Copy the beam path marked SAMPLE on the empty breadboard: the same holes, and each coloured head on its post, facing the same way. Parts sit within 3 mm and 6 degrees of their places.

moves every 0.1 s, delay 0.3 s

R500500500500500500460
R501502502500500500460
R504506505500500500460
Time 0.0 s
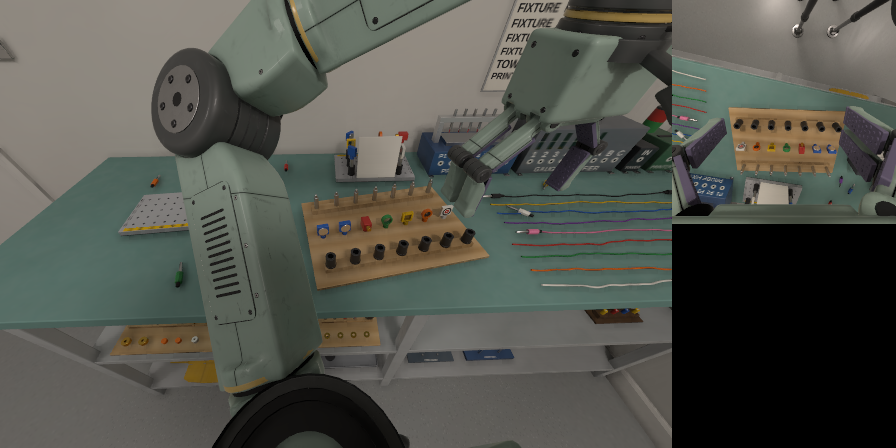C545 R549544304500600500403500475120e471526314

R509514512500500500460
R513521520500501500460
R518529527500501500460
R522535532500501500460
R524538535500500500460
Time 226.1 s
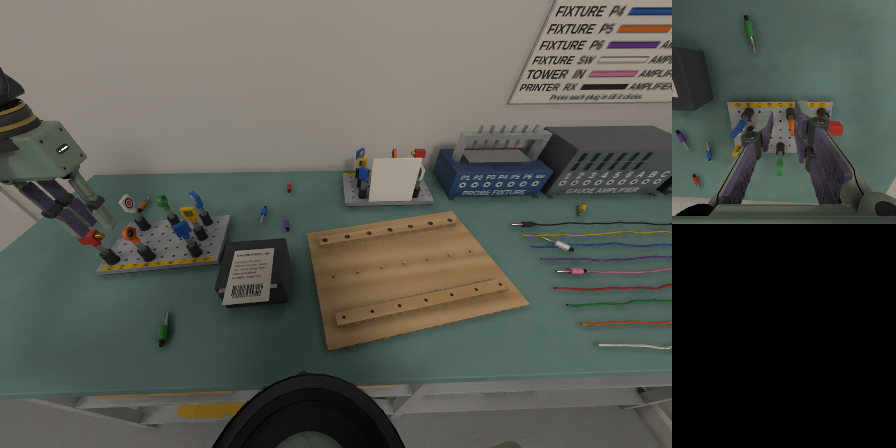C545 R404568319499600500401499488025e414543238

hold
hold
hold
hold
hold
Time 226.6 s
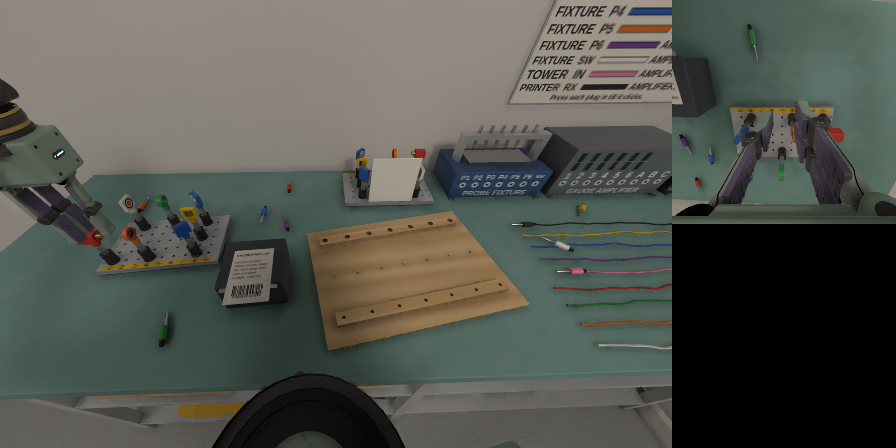C545 R405568317500600500401500488025e414544235

hold
hold
hold
hold
hold
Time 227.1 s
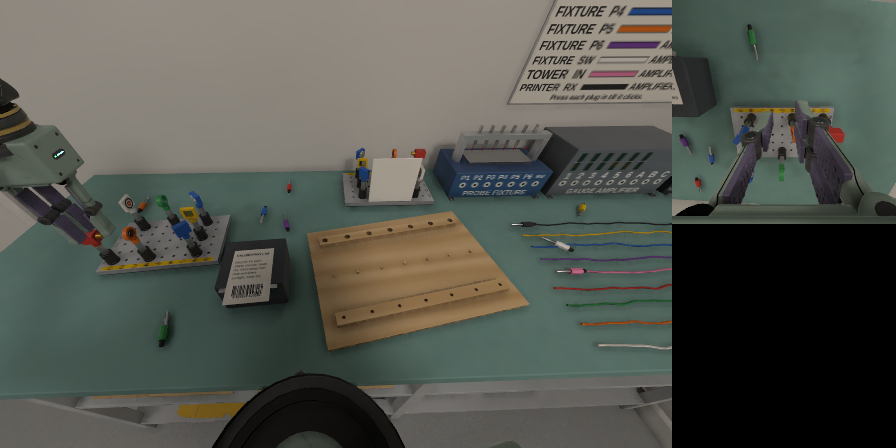C545 R405568317500600500401500488025e414544235

done
